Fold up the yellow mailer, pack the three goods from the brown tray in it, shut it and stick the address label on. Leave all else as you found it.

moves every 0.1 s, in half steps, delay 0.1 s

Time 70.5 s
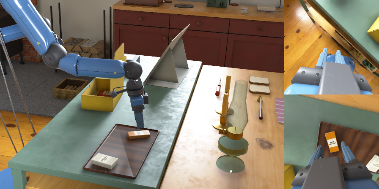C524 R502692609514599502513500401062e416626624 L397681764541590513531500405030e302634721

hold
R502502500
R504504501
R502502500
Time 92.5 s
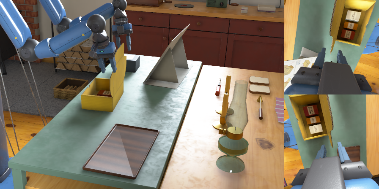C524 R468653657521595523597484479040e384630654 L481653731513595472402517514040e402630759

hold
R502502499 L502502499
R502502499 L502502499
hold
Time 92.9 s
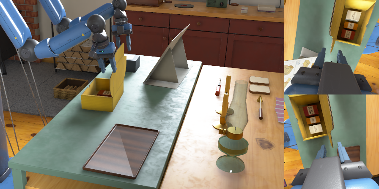C524 R468654657521595523597484479040e383631654 L481653731513595472402517513040e401631759

hold
R498524507498498509500 L496524495502502508500
R499548513499494519500 L494550487505504517500
R501550512500494516500 L496550487507504517500
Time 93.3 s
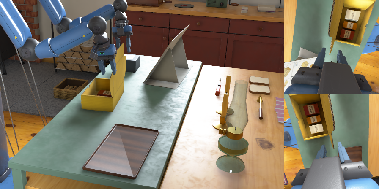C524 R467657658516596523597488481040e384630654 L480657730509596473402513515040e402630759

R500538508500498508460 L498536492505504511460
R497520505499500504500 L497520497502502506500
hold
hold
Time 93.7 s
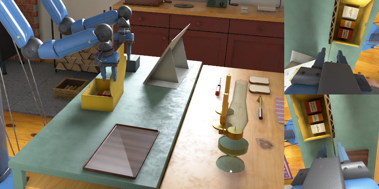C524 R468664659509597523598495483030e386629655 L480664729501597475402505517040e404629758

hold
hold
hold
hold
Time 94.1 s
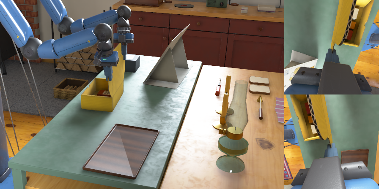C524 R468664660509597523598495483002e386629655 L480664729501597475402505517002e404629758

R500500500500502500500 L498500499500498500500
R492502502501518498500 L492500500499482498500
R485502504501540496500 L484502500497462497500
R479502508503556495500 L477502498495444495500
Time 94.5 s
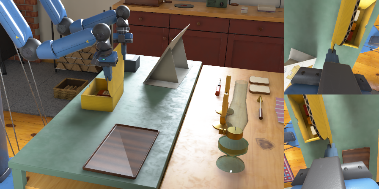C524 R467664660512597522596494473002e384630655 L479664729504597475400506507002e402630758

R476504511505568495500 L474502497495432495500
R475504515505576495500 L473504493493424498500
R478504519507580496500 L472504489491418498500
R481504522509582495500 L475504486491418498500
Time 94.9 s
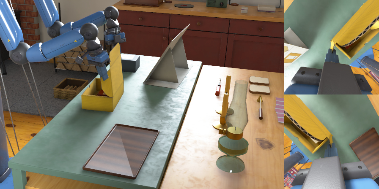C524 R462664662527595515569492428002e372636658 L473665728520595477411508456002e390635759

R484504525509582495500 L479504483491418498500
R489504526509582495500 L480504481489418499500
R491504526509580493500 L481504478489420497500
R491506526510572491500 L484504480488428495500
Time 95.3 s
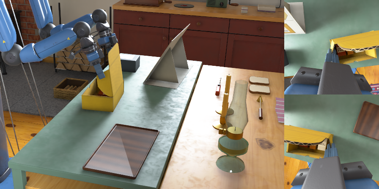C524 R459665668537593501512496401002e363638661 L468665724534593487454504411002e379638759

R489508522509562487500 L482508482487438489500
R482514518506542476500 L476514490486458479500
R472522512500520465500 L470522498486480466500
R465530508496508455500 L464530504490492457500
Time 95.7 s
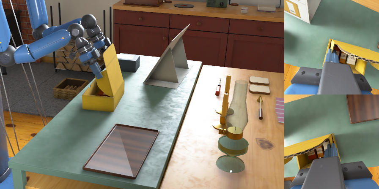C524 R456667672550586488473503404002e354640662 L464668721551586494492497400002e370640761

R462536506493502452500 L462536506491498453500
R466540503490500449500 L467540509492500448500
R469542502488498449500 L472542510494502448500
R479540500490498457500 L479538508496502455500
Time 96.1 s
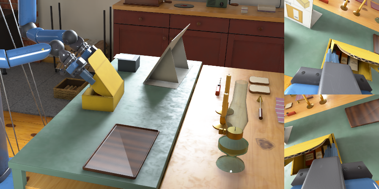C524 R448675673578560483474507404002e330640656 L457675723579560489492493401002e348640774

R485536498492498465500 L485536506496502464500
R487532497491498467500 L491532505497502468500
R489530497490498472500 L491530507500502469500
R491526498491496476524 L493526504501502473524
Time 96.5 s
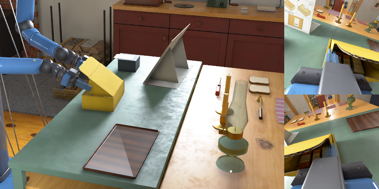C524 R445682673592535482478506403002e322638651 L454682723593535486487494401002e342638782

R496516499494498487500 L496516501500502485500
R498506501499500496500
L500500500
hold
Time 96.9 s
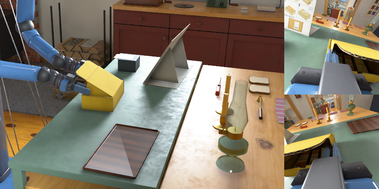C524 R444685673595525482480505402019e323638650 L453685724595526484485495401005e342638782

hold
hold
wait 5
R500498500 L500498500
hold
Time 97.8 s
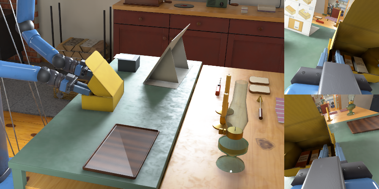C524 R444685673595526482480505402026e323638650 L453685724595526484485495401026e342638782

hold
R494498500 L492498502
R464488506501500502500 L464488506
R438478509499498504500 L438478509501500502500
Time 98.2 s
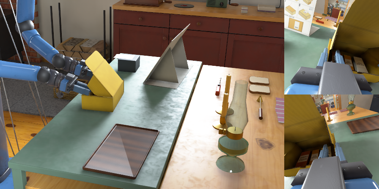C524 R444685673595526482480505402026e323638650 L452685724595526484485495401026e342638782

R452480499494492508500 L443478510501500504500
R482488486491486513500 L462484506
R497492482492484515500 L474490505
R499492482491482513500 L478492504501500502500
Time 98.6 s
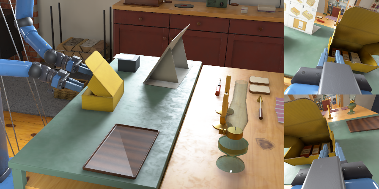C524 R434681673594532486485500401026e314635644 L441681726595528485485495401026e338635792

R496492480489482513500 L478490504
R495490481489484513500 L476490503501500502540
R495490483491484513500 L480486495505504503540
R498492484491484511500 L485482490510508506540
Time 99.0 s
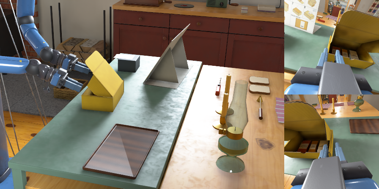C524 R434679669591541496499492400026e307633649 L436679727594530485485495401026e339633797

R501492483491486511500 L490480486510508507540
R501492483491486511500 L491480484510508507540
R501492483493486510500 L491482484510508507529
R500494484493486512500 L490482486510508507500
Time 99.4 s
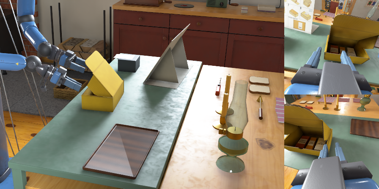C524 R434677665588548502510486402026e304633657 L433675724592536482480502402066e339632800

R500492485491484513500 L490480486510508507500
R514494482485474519500 L487466477518514514500
R535494476477462529500 L485446461529522521500
R551498475473452537500 L492434450534526526500
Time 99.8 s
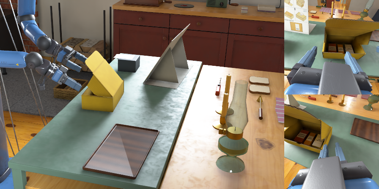C524 R435676661581558510526480405026e308634663 L431669720587544479472510405094e340632801

R561504481472448541500 L503432445537530527500
R567510485471448544500 L513432444539532528500
R566510490468448542500 L520430445541532528500
R560514500468448542500 L530434450539530528500
